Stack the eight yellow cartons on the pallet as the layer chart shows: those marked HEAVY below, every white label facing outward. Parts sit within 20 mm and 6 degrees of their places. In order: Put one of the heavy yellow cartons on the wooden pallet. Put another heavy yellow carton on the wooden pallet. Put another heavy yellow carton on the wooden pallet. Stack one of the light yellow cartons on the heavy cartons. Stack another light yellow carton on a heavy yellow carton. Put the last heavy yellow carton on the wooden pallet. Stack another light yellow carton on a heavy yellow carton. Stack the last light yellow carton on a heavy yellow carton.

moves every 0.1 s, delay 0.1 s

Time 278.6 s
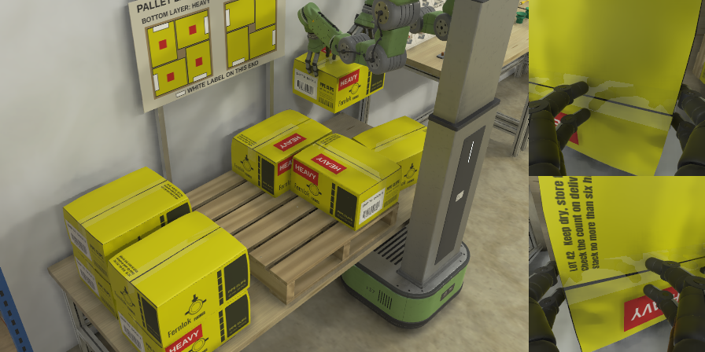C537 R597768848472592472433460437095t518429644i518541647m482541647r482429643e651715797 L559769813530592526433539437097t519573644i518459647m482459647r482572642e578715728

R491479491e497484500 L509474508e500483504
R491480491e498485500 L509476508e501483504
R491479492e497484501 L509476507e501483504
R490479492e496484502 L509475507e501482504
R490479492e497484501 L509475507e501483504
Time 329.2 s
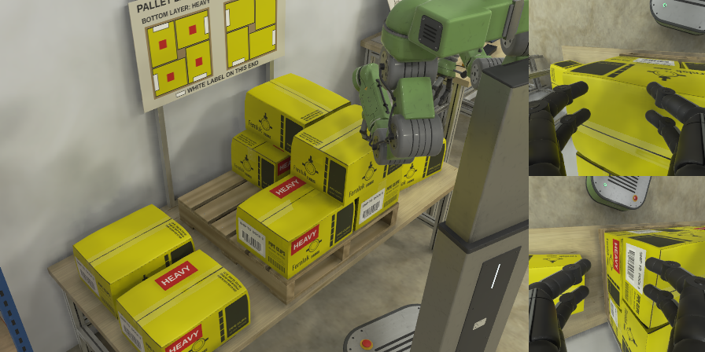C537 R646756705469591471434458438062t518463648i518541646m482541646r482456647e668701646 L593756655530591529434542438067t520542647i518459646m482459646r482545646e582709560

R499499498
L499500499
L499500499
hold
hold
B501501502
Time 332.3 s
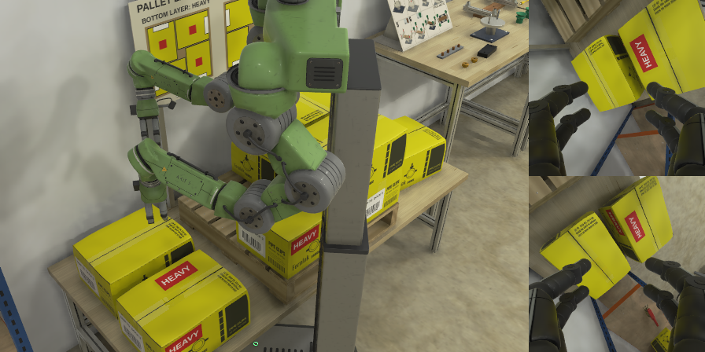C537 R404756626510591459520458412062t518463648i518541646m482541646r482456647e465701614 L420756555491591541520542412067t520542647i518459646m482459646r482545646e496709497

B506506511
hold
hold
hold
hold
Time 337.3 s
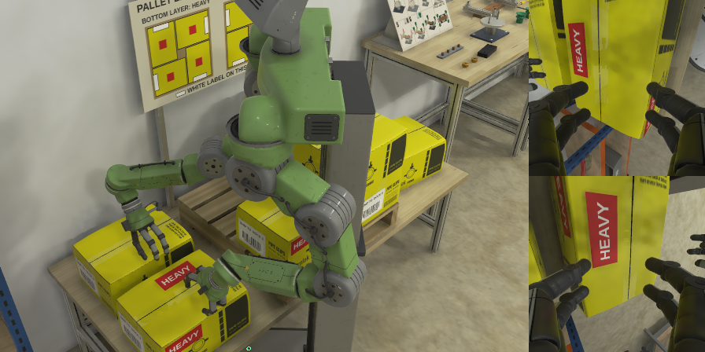C537 R413815570540583460558444441062t518463648i518541646m482541646r482456647e462741594 L453816530460582540558557441067t520542647i518459646m482459646r482545646e541736470

hold
R501500500
R501504500 L501503501
R503515502500501500500 L501514503
R505527503e500504501 L500525504500501500500e491517499
R505535504500501501500 L500534504
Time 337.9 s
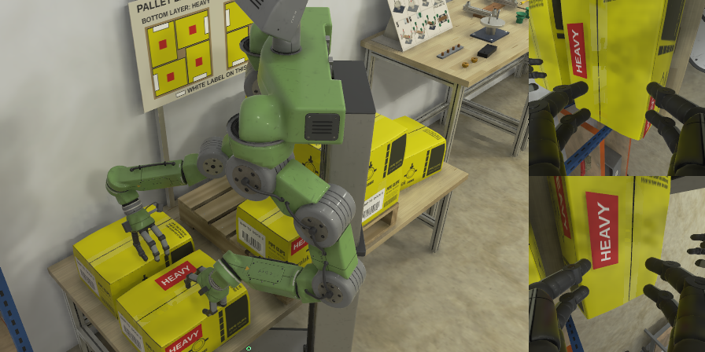C537 R414820571540582460557443441062t518463648i518541646m482541646r482456647e461742594 L453819531460582540557557441067t520542647i518459646m482459646r482545646e538739469

R504537503500501501500 L500537504500501500500
R502535502 L501535502
R501531501 L501531501
R501525501 L501525500
R503520499 L499519502
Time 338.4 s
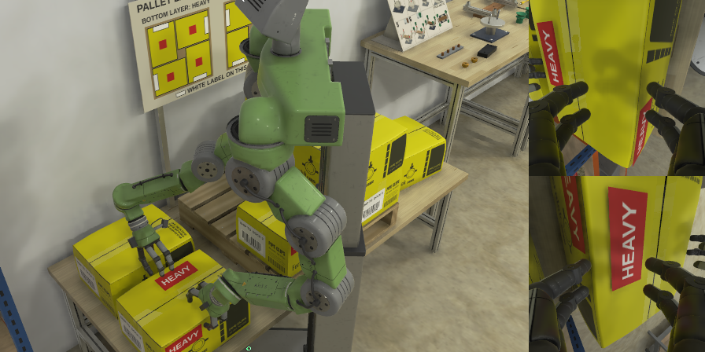C537 R415838572539582459557443441062t518463648i518541646m482541646r482456647e456746595 L453838532461582541557557440067t520542647i518459646m482459646r482545646e533746471

R505512496 L495512506
R508505492 L490504511
R513500488r500499500 L488497514
R518496483499501499500 L485493516500500500500
R523494478t500507500e528509493 L480490522
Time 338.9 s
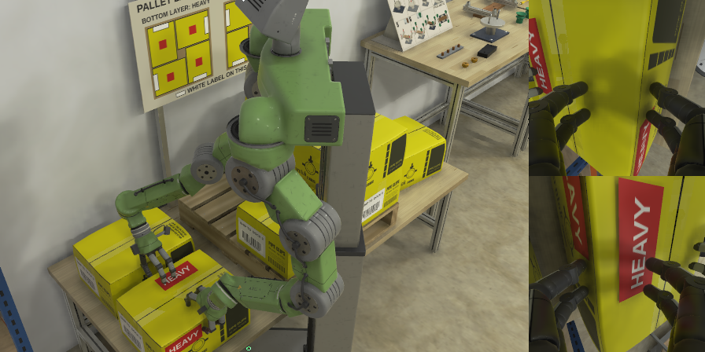C537 R417840569537584461558446439071t519453647i518541646m482541646r482452647e460748593 L450841535462584540557555439073t519548647i518459646m482459646r482549646e527749473

R525494477e527509494 L477488524
R521498481e515504496 L479489521e487509506
Re506502498 Le492507504
hold
hold
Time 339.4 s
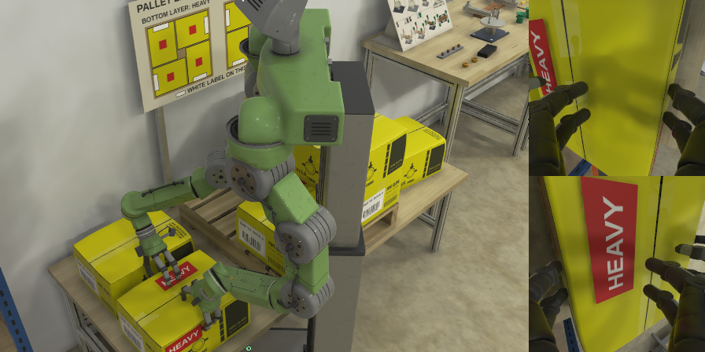C537 R421838565536585462559448438094t519431644i518541646m482541646r482431643e467750592 L447840539466586537559550437090t519565644i518459646m482459646r482565643e524751474

R513494491 L486484513
R512485491 L486475513
R511474492 L486463514
R509464493 L485451514
R508455493497502497500 L483442513505501505500
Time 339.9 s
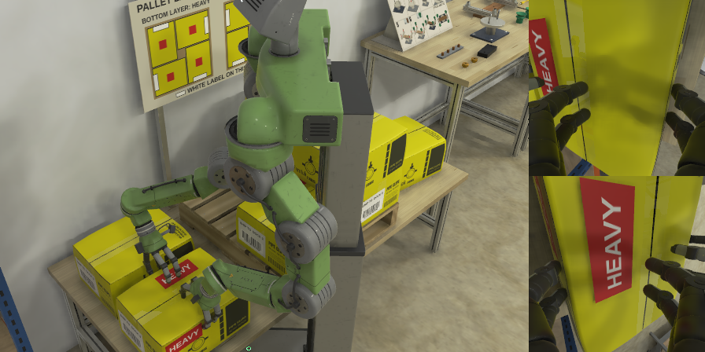C537 R421830564536585461558447439095t519430644i518541646m482541646r482430643e471748592 L447833538465586537558551437093t519568644i518459646m482459646r482569643e526748472

R506450493497503497500 L480436512505502504500
R504447493497505497500 L477433511505503504500
R502447493496505497500 L475433510505504504500e500499515
R502452492496505497500e503482501 L476438510505504504500e496504515
R502460492496504497500 L478446510504503505500e492507514
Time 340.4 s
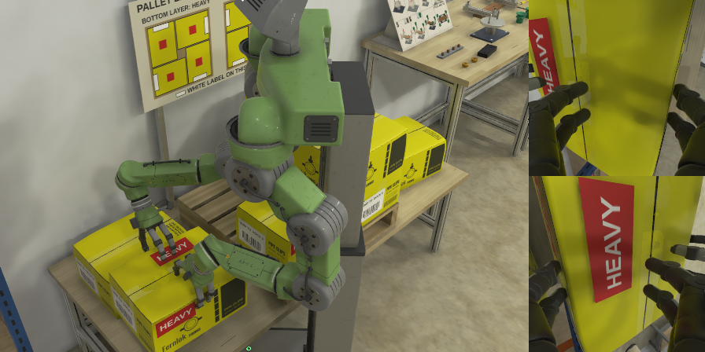C537 R419804565533585459554447435095t519430644i518541646m482541646r482430643e475738592 L443807538468586540554552434096t520571643i518459646m482459646r482571642e530745476

R505476491 L483464510504502504500
hold
hold
L490487511
R508497491 L489484511
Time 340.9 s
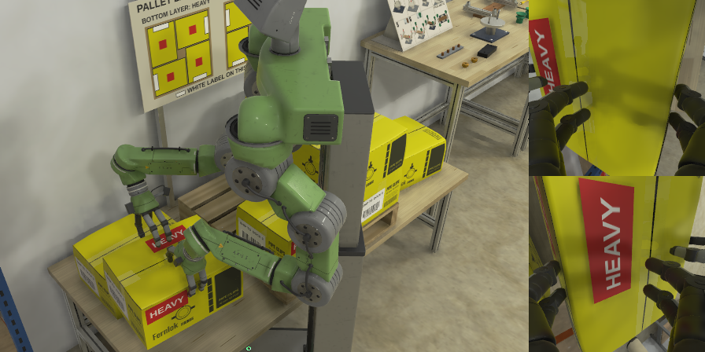C537 R418796565533585458552447433096t519429644i518541646m482541646r482429643e475736592 L440799538469586541552551432096t519571643i518459646m482459646r482572642e530746478

R507485491496502498500 L487473511505500504500
R504472491496504498500 L483460510505502504500
R500461490496507498500 L477450508505505504500
R496457490496510498500 L471447506505508504500
R491458490496513498500 L463448504505512504500
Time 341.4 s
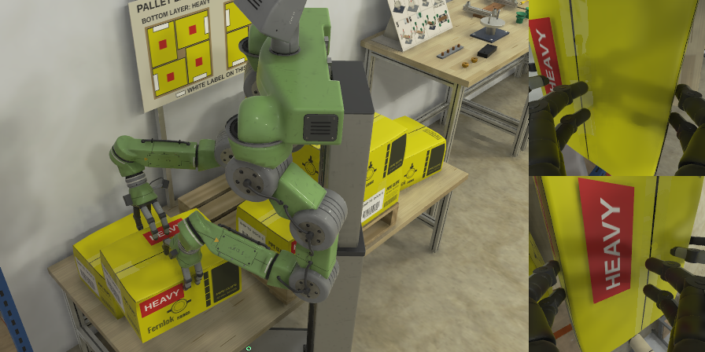C537 R416785565530585456548447430096t519428644i518541646m482541646r482428642e475729593 L436787537471586543548552429098t520573642i518459646m482459646r482573642e525746485

R488462489496516498500e496491501 L457451503505515503500
R485464488495518498500 L454454502505517503500
R484464487495518499500 L454456502505517503500
R484464485494518499500e495500501 L455457503505518503500
R484463485494518500500e494505500 L457457503505518503500e457492505
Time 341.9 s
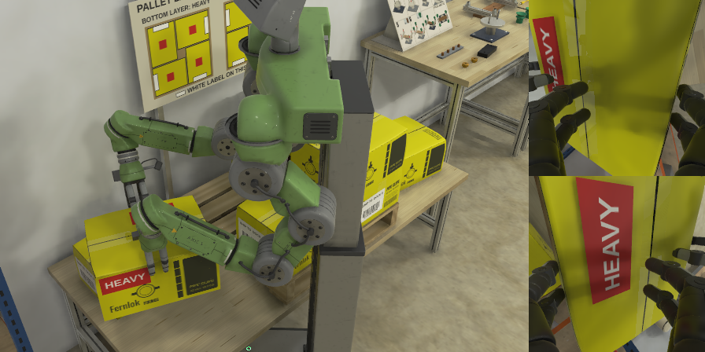C537 R407768566517585450526448419097t519428643i518541646m482541646r482427642e473725594 L417769533485585550527553419099t519574642i518459646m482459646r482573641e495743494

R485463484494518500500 L459458504505517502500
R485463483495517500500e493497499 L461460506504517501500e460483502
R486466483495516500500 L466462507504515501500
R489470484494513500500e491502499 L473468508504513500500
R494479485494508501500e494503499 L484476510505508501500
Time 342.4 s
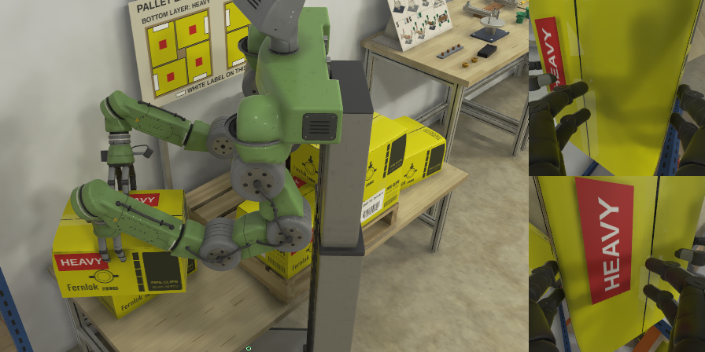C537 R397753564502585448502448415097t519427643i518541646m482541646r482427642e470724594 L398753529500585553503553415099t519574642i518459646m482459646r482574641e468729495

hold
R503491487
hold
R503491487
B500500495
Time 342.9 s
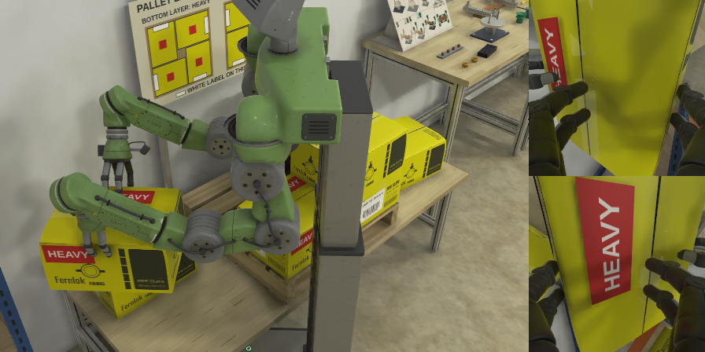C537 R396751564499585447498447415097t519428643i518541646m482541646r482427642e470724594 L395750529501585553498553415099t519574642i518459646m482459646r482574641e466727495

B501499487
B502498477
B502497468
B502496458
B502496450
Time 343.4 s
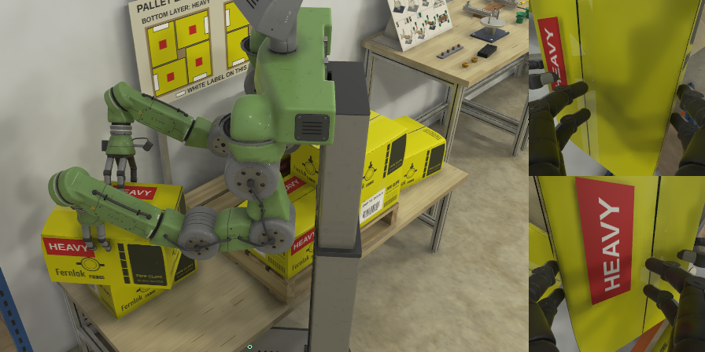C537 R397751573495585447492447416097t519428643i518541646m482541646r482427642e474724599 L393751538505585553492553415099t519574642i518459646m482459646r482574641e461727501

B503495442
B503494435
B504494429
B504494424
B504493420
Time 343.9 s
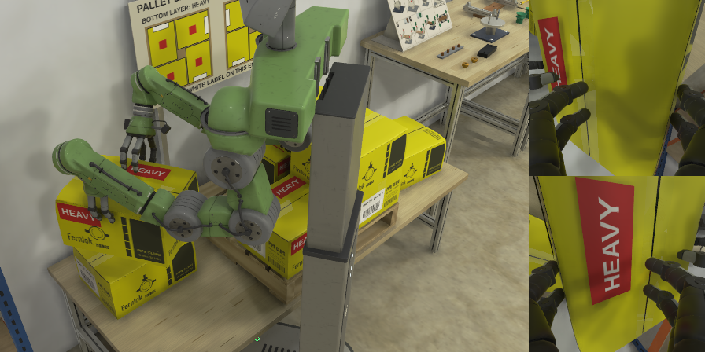C537 R405751603483585450473447420097t519427643i518541646m482541646r482427642e487724611 L394750570517585550473553419099t519574642i518459646m482459646r482574641e451727518

B504493417
B505493415
B505493414
B504492414
B504492416
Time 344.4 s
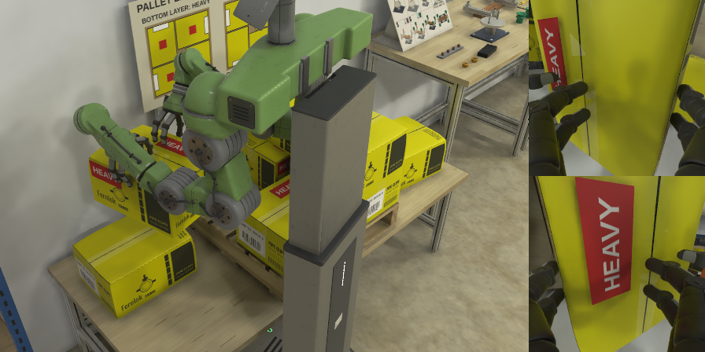C537 R426751638469585457450447431097t519427643i518541646m482541646r482427642e507724621 L406751609531585542451553431099t519574642i518459646m482459646r482574641e445727544

B504493419
B504494423
B504494427
B504494433
B503495440
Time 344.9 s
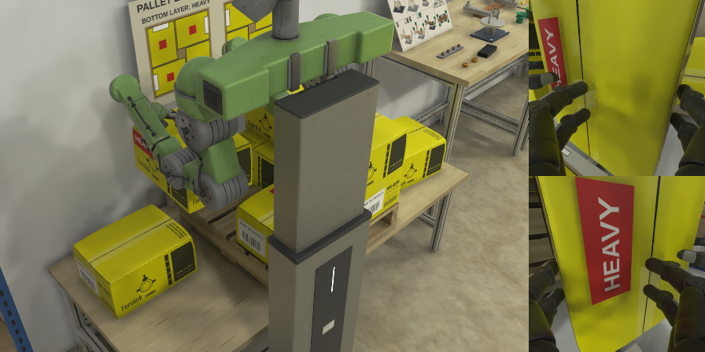C537 R455751663458585467433447448097t519427643i518541646m482541646r482427642e527724625 L427750642542585532433553447099t519574642i518459646m482459646r482574641e446727567

B502495447
B502496456
B502497465
B502498474
B501499483
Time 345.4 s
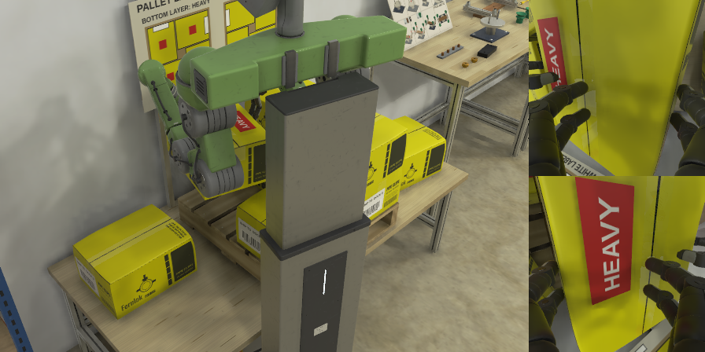C537 R475751674453585474426447459097t519427643i518541646m482541646r482427642e538724625 L444750657546585525425553459099t519574642i518459646m482459646r482574641e449727579

B500500492
hold
hold
hold
hold
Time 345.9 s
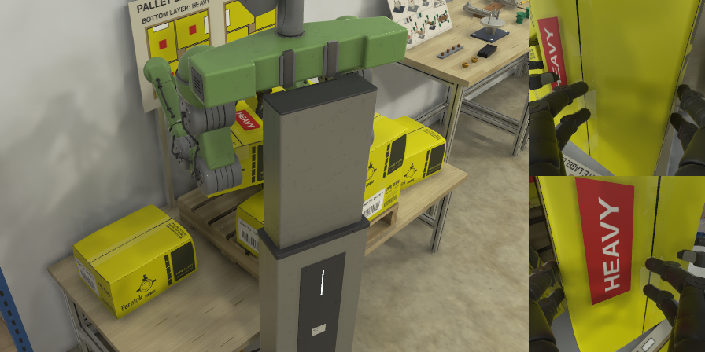C537 R477751675453585475425447461097t519427643i518541646m482541646r482427642e539724625 L446750659547585524425553461099t519574642i518459646m482459646r482574641e450727580

hold
R479494495498496505500 L504495502503495496500
R467497498498491505500 L495497500503491496500
R460498499498489504500 L490499500503489496500
R460498499499489504500 L489500501503488496500
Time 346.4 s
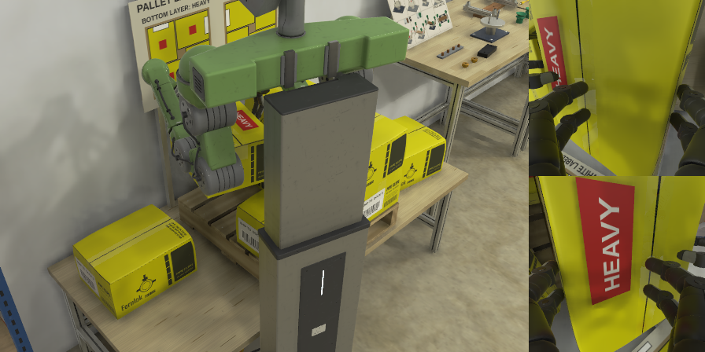C537 R471753676455585471428447455097t519428643i518541646m482541646r482427642e534723631 L442752658545585528428553455099t519574642i518459646m482459646r482574641e449729579

R462499498499489505500 L491501501503489496500
R465501496499490505500 L494503501503490497500
R470506495499492505500 L498507502504491497500
R475512493498495505500 L501512503504493497500
R481517492498497505500 L504517504504495497500
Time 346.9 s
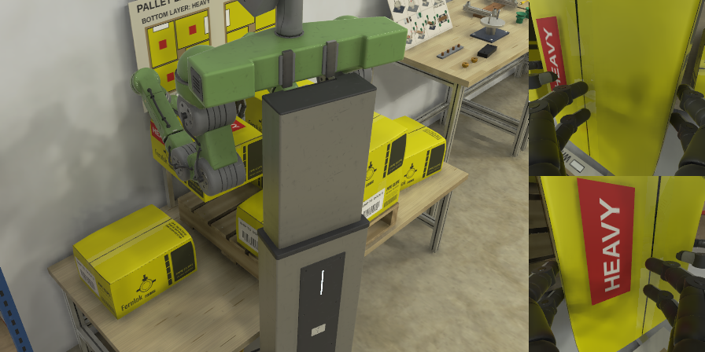C537 R459758680462585464437447443097t519428643i518541646m482541646r482427642e524722639 L432758657539585535437553443099t519574642i518459646m482459646r482573641e449735575

R486521491 L507521505
R489525491 L510526506
R490531490498500504500 L510530506
R490537490 L510535506
R491542489 L510540506
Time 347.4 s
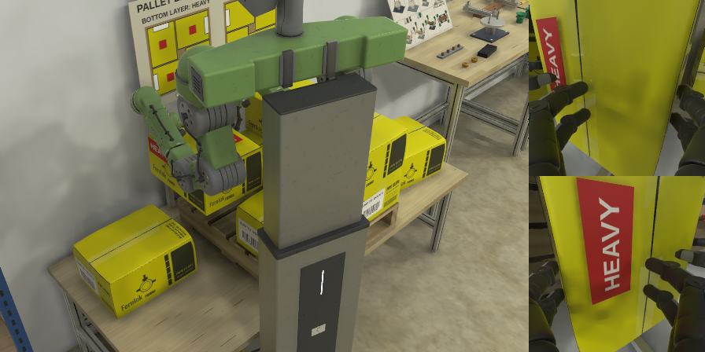C537 R457775680462585462439447442097t519428643i518541646m482541646r482427642e524730639 L431775656539585536438553442099t519574642i518459646m482459646r482574641e451743572

R492543488 L511543505504499497500
R493543486 L512542503
R494538483 L513536499
R495532480 L514530497
R495525479 L514523496
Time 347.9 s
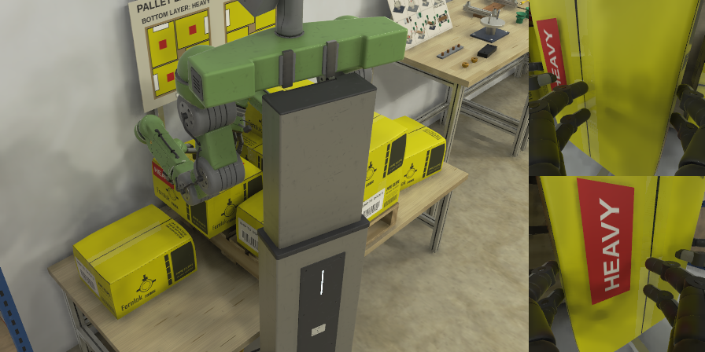C537 R458799678462584462439446442097t519428643i518541646m482541646r482427642e526739637 L432799654539585536439553442099t519574642i518459646m482459646r482574641e454750567

R495520480 L514518498
R493514484 L511511502
R491508489 L510506506
L508500509
R491498491
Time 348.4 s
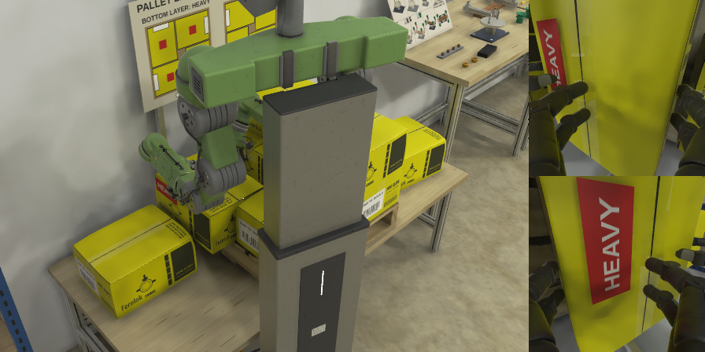C537 R459809674462585463439447441097t519428644i518541646m482541646r482428642e527742634 L434810650539585536438553441099t519574642i518459646m482459646r482574641e456752565

R491498491
hold
R492498492 L507493508
R499503497 L502497503
R507508503 L495503496
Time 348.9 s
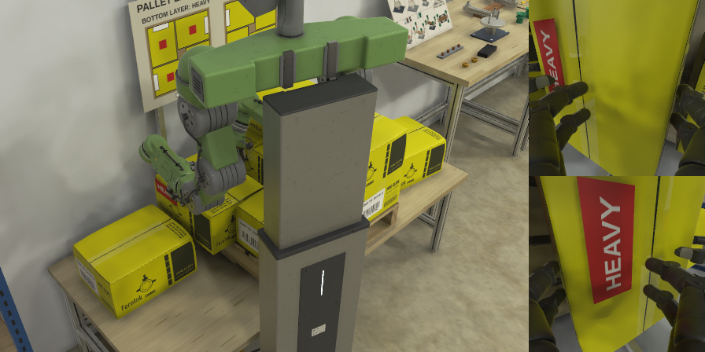C537 R460810675462585463438447441092t519432645i518541646m482541646r482432643e527742635 L434810649539585536439553441096t520571643i518459646m482459646r482571642e456752564

R512512508 L490507490
R515513510 L488510488
R514506509 L492507492
R512495508 L498504497t500493500r500495500
R508473506 L502502500t500496500r500497500
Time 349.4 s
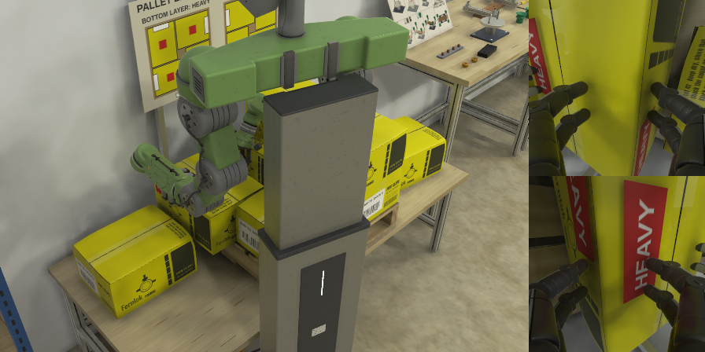C537 R466813680460583461440444443062t519462647i518541646m482541646r482455647e529742639 L428814645540583538440555443070t520545647i518459646m482459646r482546646e455753563

R505460503r500501500 L505503502
R504469502 L510502507
R506486504 L516502512
R508497507499500500500 L522502518
R510498510 L525502521
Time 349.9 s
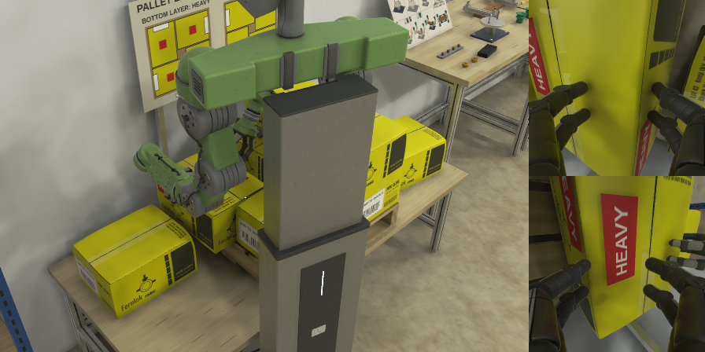C537 R469801683459583462440444443062t519463647i518541646m482541646r482456647e530739639 L432814648540584538439555442072t520547647i518459646m482459646r482547646e455753564

R512499509 L527502523
R512497509 L527501523
R511497509 L526500521
R510497508 L524501519
R508499506 L521501517
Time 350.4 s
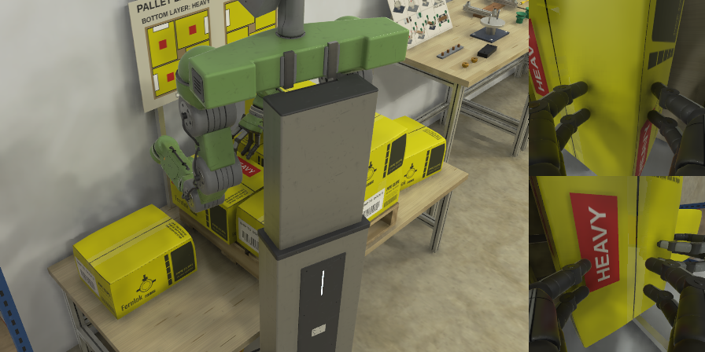C537 R474801687459582461440443443062t519463647i518541646m482541646r482456647e532738642 L444815659540584538439555442071t520546647i518459646m482459646r482547646e456753568

R507499506 L519501515
R506499505 L516501512
R505498503 L512500508
R503499501 L502494499
R501497500 L494486492
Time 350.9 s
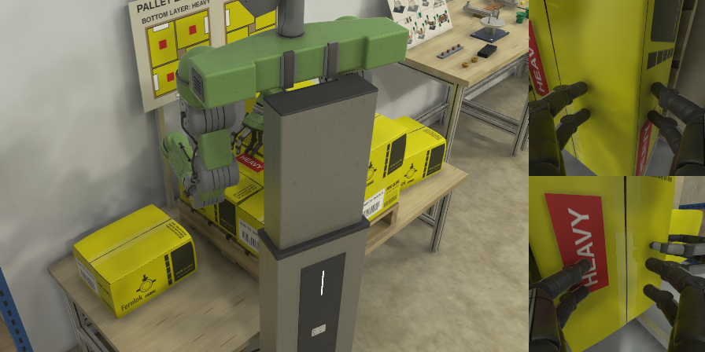C537 R477801690459583461440443443062t519463647i518541646m482541646r482456647e533738644 L449814664540583538440555443070t520545647i518459646m482459646r482547646e456753570

R501486500e500500500 L493476492
R500473498 L496469494
R498469494501501500500 L492465492500502500500e498497500
R495474489501502499500 L484467486499503501500
R491488484501504498500 L474476479498504502500
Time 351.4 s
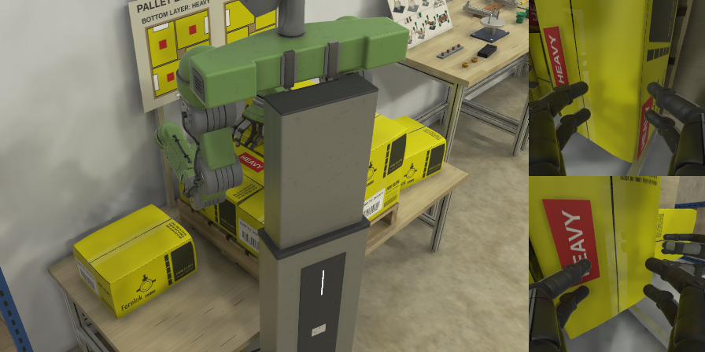C537 R476790688459583463439445443062t519463647i518541646m482541646r482456647e533737640 L444799659540583538439556444067t520542647i518459646m482459646r482544646e456751568

R488501480501505497500 L467486473497505502500
R488509477502506497500 L463492470497506502500
R488509477502506498500 L463493471497507502500
R490509479501505498500 L468494474498506503500
R492506483501504498500 L473495478498505503500
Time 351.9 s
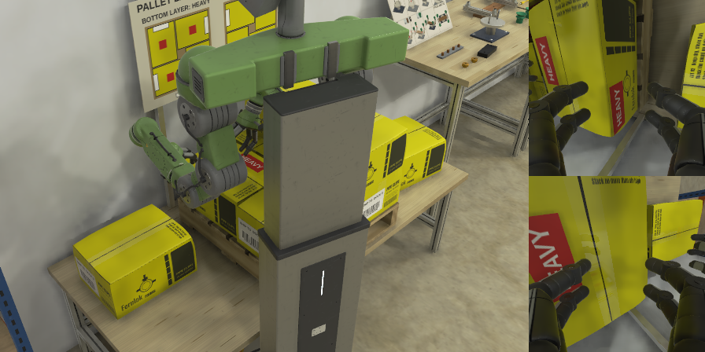C537 R470793678460586470431450448062t519463647i518541646m482541646r482456647e534741630 L426794645540586531431551448067t520542647i518459646m482459646r482544646e452748567

R496503489 L485497487
L494498495
hold
R501500500
hold
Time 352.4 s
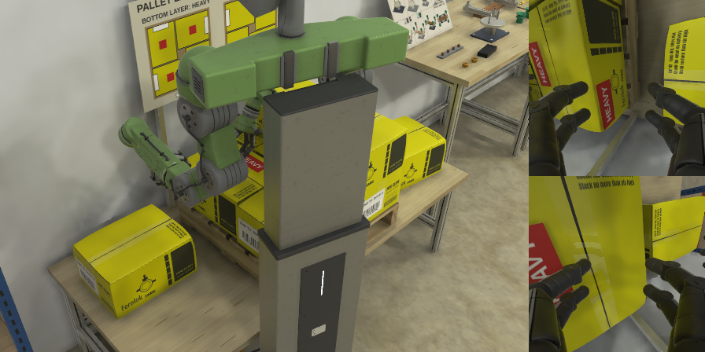C537 R469794675460587471429451449062t519463647i518541646m482541646r482456647e534742627 L422793642540587529429549449067t520542647i518459646m482459646r482544646e450748568

hold
hold
L502500500
hold
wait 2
B502502504
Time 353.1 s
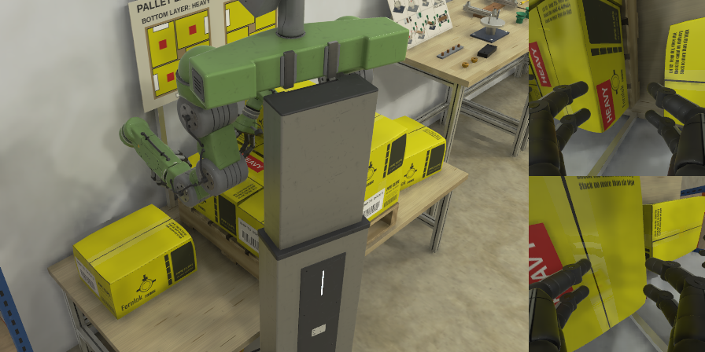C537 R469794675460587471429450449062t519463647i518541646m482541646r482456647e534742627 L423794642540587529429549449067t520542647i518459646m482459646r482544646e450748568

B507510518
B513520536
B518529552
B522535562
B523536565
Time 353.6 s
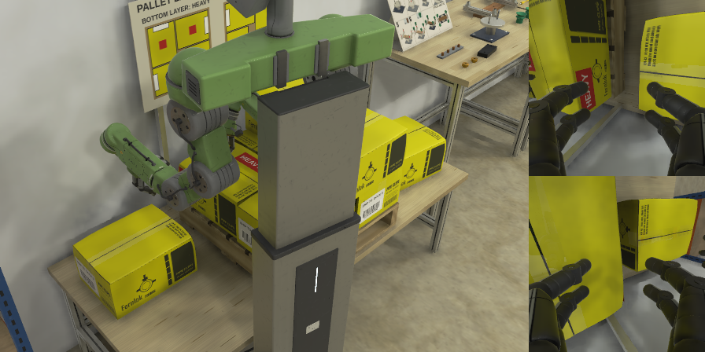C537 R441794669464587466437450440062t519463647i518541646m482541646r482456647e511742630 L399793629535587534437549440067t520542647i518459646m482459646r482544646e436748560

B521534560
B516526548
B511517531
hold
hold
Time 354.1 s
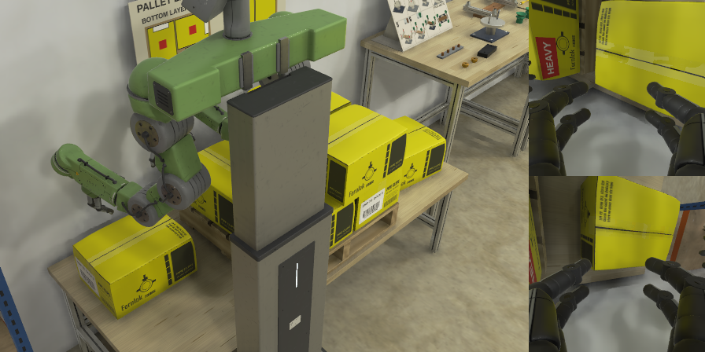C537 R410794656470587461446451431062t519463647i518541646m482541646r482456647e487743629 L375794611530587539447550432067t520542647i518459646m482459646r482544646e424748548

R503499502500500501500
hold
R498500499
hold
hold
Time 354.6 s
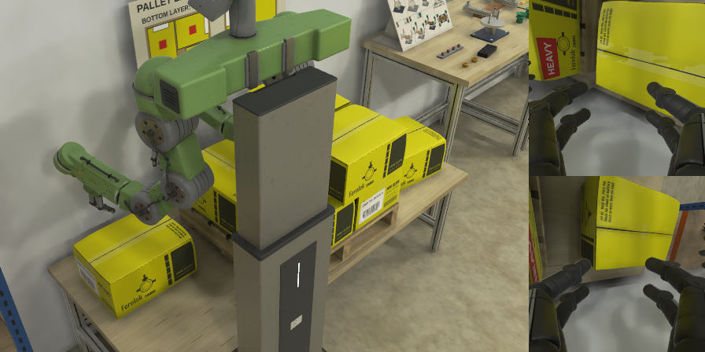C537 R411794657469587461446451432062t519463647i518541646m482541646r482456647e488743629 L376794612530587539446549431067t520542647i518459646m482459646r482544646e424748549

hold
hold
hold
R500509493501502500500 L494509490499502501500
R499520485502503499500 L485520479499503501500
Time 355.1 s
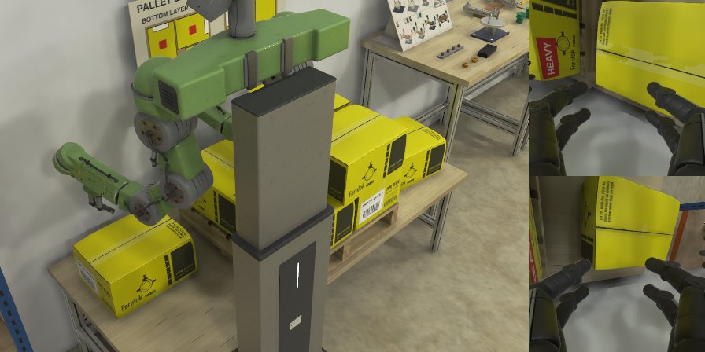C537 R411795656469587462446451432062t519463647i518541646m482541646r482456647e488743628 L376795611530587538445549432067t520542647i518459646m482459646r482544646e423748549

R499529478502504498500 L479528470498504501500
R499531475502505498500 L476531467498505502500
R500533473503506498500 L475533466497506503500
R500533473503506498500 L475533467497505503500
R500530476502505498500 L478529471497505503500
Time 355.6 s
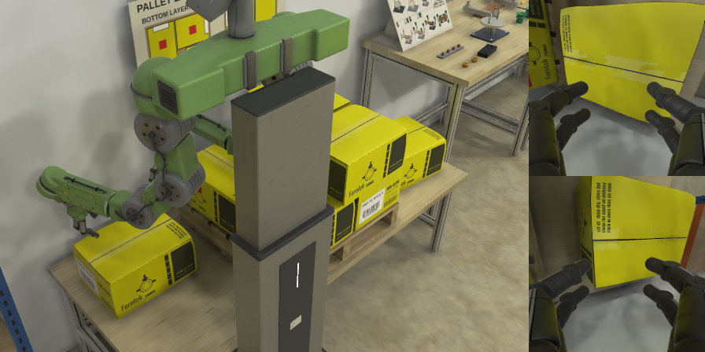C537 R411811644470590468438456435062t519463647i518541646m482541646r482456647e493749620 L363811595531589532438545435067t520542647i518459646m482459646r482544646e416750547

R501524480502504499500 L482525475498504503500
R501514488 L489514485
L497504494499501502500
R501500500
hold
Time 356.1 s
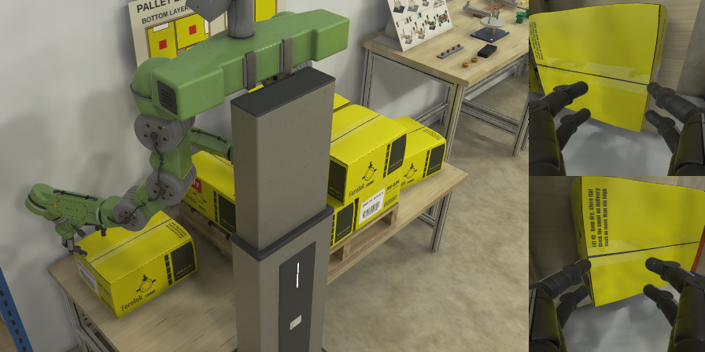C537 R411818639470591471435458437062t519463647i518541646m482541646r482456647e495751617 L358818588530591529435542437067t520542647i518459646m482459646r482544646e413751547

R502499500500501500500 L501499501
R501499500
R501499500500500500500 L500500500
L500500501
hold
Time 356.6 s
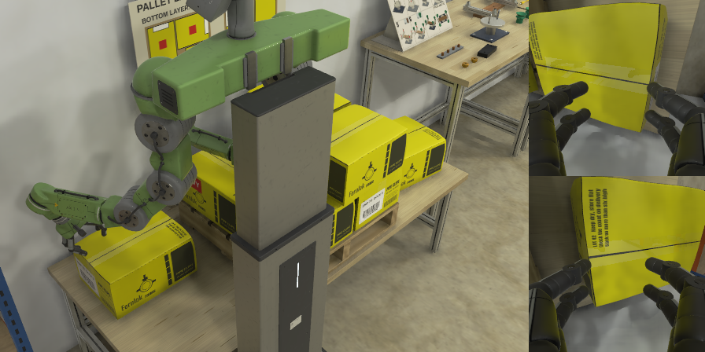C537 R411818639470591471435458437062t519463647i518541646m482541646r482456647e495751617 L358818588530591529435542437067t520542647i518459646m482459646r482544646e412751547

hold
hold
R500511499 L500510498
R500524498500501500500 L499523497
R500533498 L498532498
R500535498 L498534499500501500500
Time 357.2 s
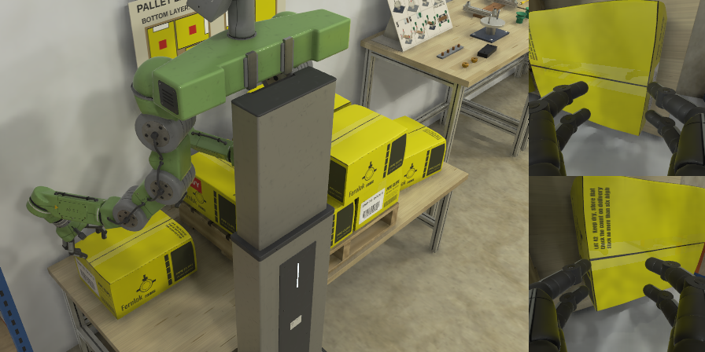C537 R411825638470591471434458437062t519463647i518541646m482541646r482456647e494753618 L358824588531591529435542437067t520542647i518459646m482459646r482544646e410752548

R501534498 L499534499
R501530499 L501530499
R501524500 L501524499
R500519499 L502519501
R495512493 L507512506
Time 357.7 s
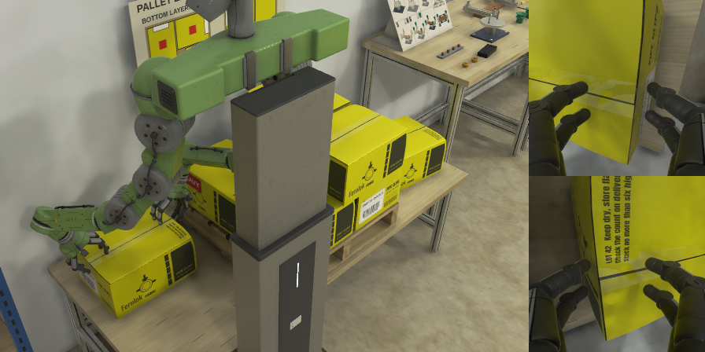C537 R410840638470591471434458438062t519463647i518541646m482541646r482456647e490754620 L357840587532590529434543438067t520542647i518459646m482459646r482544646e404751549

R488505487 L515505512
R483499482 L520498516
R481497480m500499500 L522496518
R484497483 L518498515t500490500
Lt500484501
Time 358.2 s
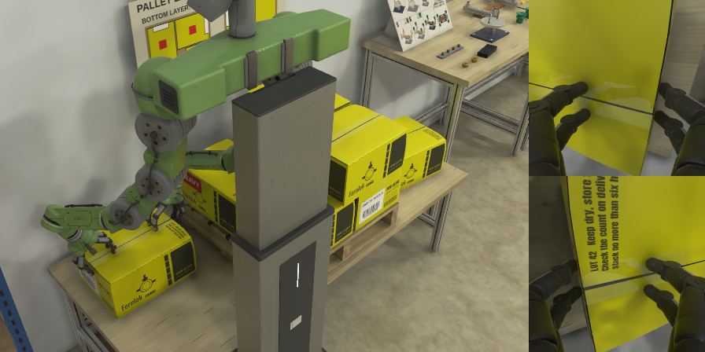C537 R405841633472592473434461436082t518443646i518541646m482541646r482442645e486753619 L362841593529592527433540437085t520560645i518459646m482459646r482561644e411753550

L509501506
hold
R493499493 L509500505
R493494493 L509495505
R493486493 L508487505
